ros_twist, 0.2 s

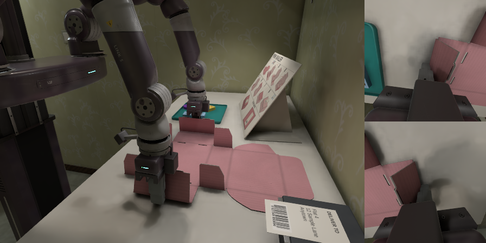R 470 -178 19, -1 -1 -100, -1 -100 1, 0. L 469 212 19, 0 1 -100, 0 -100 -1, 0. Base. Camera 647 -552 365, -27 89 -37, 96 28 -3

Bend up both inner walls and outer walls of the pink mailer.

right_twist: {linear: {x: -0.006, y: 0.019, z: 0.077}, angular: {x: 0.22, y: -0.01, z: 0.02}}
right_gripper: {position: 0.000}
left_twist: {linear: {x: 0.002, y: -0.018, z: 0.071}, angular: {x: -0.17, y: 0.03, z: -0.03}}
left_gripper: {position: 0.000}
cmd_vel: {linear: {x: 0.000, y: 0.000}, angular: {z: 0.00}}
